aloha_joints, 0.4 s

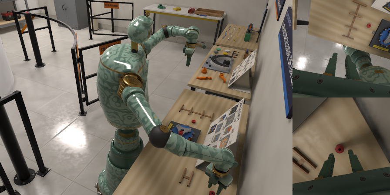R joints 76 64 -89 68 -117 84 -63, 483 -514 59, 1 0 -100, 68 -73 1, 36. L joints 119 55 -92 114 -114 125 -2, 400 251 350, 0 0 -100, -31 -95 0, 22. Torso joints 383. Base. Camera 166 -1168 968, -3 84 -54, 100 6 4
[2.080, 0.966, -1.605, 1.989, -1.992, 2.186, -0.029, 0.20, 1.319, 1.111, -1.553, 1.194, -2.038, 1.475, -1.091, 0.33, 0.383, 0.000, 0.000, 0.000]

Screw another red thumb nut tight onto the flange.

[2.080, 0.966, -1.605, 1.989, -1.992, 2.186, -0.029, 0.20, 1.310, 1.108, -1.552, 1.196, -2.037, 1.465, -1.082, 0.33, 0.383, 0.000, 0.000, 0.000]
